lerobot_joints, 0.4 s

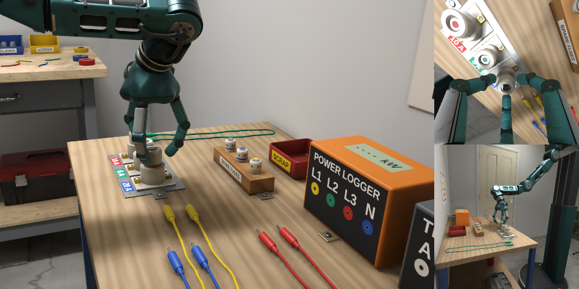R joints -7 35 51 35 -106 63, 519 115 68, 1 0 -100, 61 -79 0, 43, tips 0 -30 153, 26 15 152, -26 15 152. Torso joints 825. Base. Camera 505 -589 347, 17 92 -36, 98 -17 3
{"j1.pos": -7.0, "j2.pos": 35.2, "j3.pos": 51.1, "j4.pos": 35.1, "j5.pos": -105.8, "j6.pos": 63.2, "grip.pos": 29, "thumb_x.pos": 0.0, "thumb_y.pos": -30.3, "thumb_z.pos": 152.6, "index_x.pos": 25.6, "index_y.pos": 14.8, "index_z.pos": 152.5, "middle_x.pos": -25.7, "middle_y.pos": 14.9, "middle_z.pos": 152.5, "t1.pos": 825.4, "forward.pos": 0.0, "left.pos": 0.0, "turn_left.pos": 0.0}

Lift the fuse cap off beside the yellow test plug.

{"j1.pos": -6.2, "j2.pos": 32.8, "j3.pos": 54.7, "j4.pos": 37.9, "j5.pos": -101.6, "j6.pos": 71.8, "grip.pos": 29, "thumb_x.pos": 0.0, "thumb_y.pos": -30.7, "thumb_z.pos": 153.1, "index_x.pos": 25.6, "index_y.pos": 14.9, "index_z.pos": 152.0, "middle_x.pos": -25.9, "middle_y.pos": 15.1, "middle_z.pos": 152.6, "t1.pos": 825.4, "forward.pos": 0.0, "left.pos": 0.0, "turn_left.pos": 0.0}
